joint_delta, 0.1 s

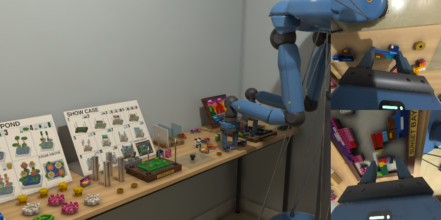R joints -34 1 103 0 -104 -57, 379 -17 39, 0 0 -100, -100 -1 0, 53. L joints 10 -18 120 0 -102 -25, 319 260 34, 0 0 -100, 26 97 0, 59. Torso joints 661. Base. Camera -747 1731 603, 71 -67 -21, -69 -73 0

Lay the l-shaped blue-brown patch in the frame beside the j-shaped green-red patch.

R533478552500470472500 L486505548500448517490 B500500500
